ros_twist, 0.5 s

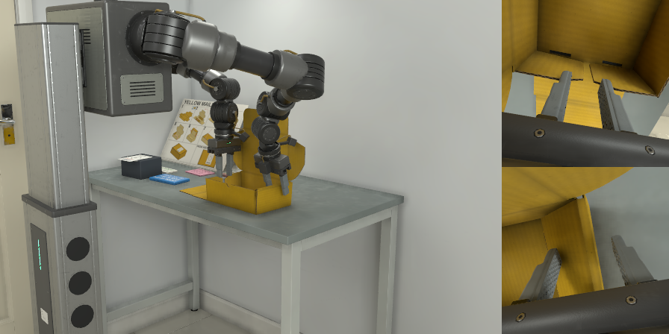R 548 -114 67, 33 10 -94, 9 -99 -7, 60. L 514 117 82, -1 0 -100, -100 -4 1, 32. Base. Camera -687 -1454 525, 63 75 -21, 77 -64 0

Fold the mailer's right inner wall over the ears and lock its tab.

right_twist: {linear: {x: 0.023, y: 0.000, z: -0.050}, angular: {x: -0.09, y: -0.41, z: -0.05}}
right_gripper: {position: 0.013}
left_twist: {linear: {x: 0.000, y: 0.000, z: 0.000}, angular: {x: 0.00, y: 0.00, z: 0.00}}
left_gripper: {position: 0.034}
cmd_vel: {linear: {x: 0.000, y: 0.000}, angular: {z: 0.000}}
